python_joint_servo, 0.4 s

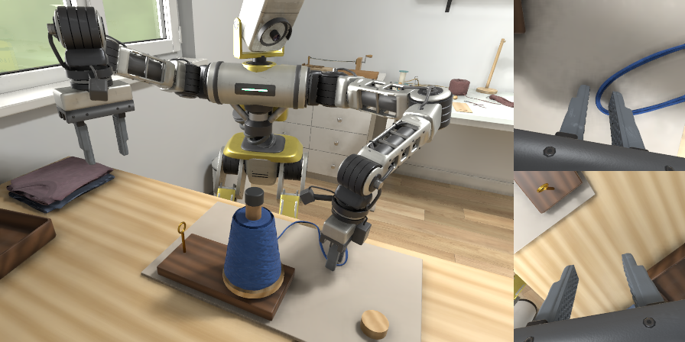R joints 114 28 -97 62 107 -103 161, 540 -200 249, 0 0 -100, 81 -59 0, 50. L joints 96 46 -108 87 100 -75 101, 491 240 22, -4 -8 -100, -88 47 0, 23. Torso joints 274. Base. Camera 1030 158 495, -88 -14 -46, -17 99 2
right.servo_j([1.984, 0.485, -1.693, 1.081, 1.861, -1.806, 2.808])
right.gripper.move(0.050)
left.servo_j([1.676, 0.798, -1.886, 1.519, 1.745, -1.314, 1.759])
left.gripper.move(0.023)
torso.move(0.274)
base.move(0.000, 0.000, 0.000)

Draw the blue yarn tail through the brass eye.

left.gripper.move(0.006)
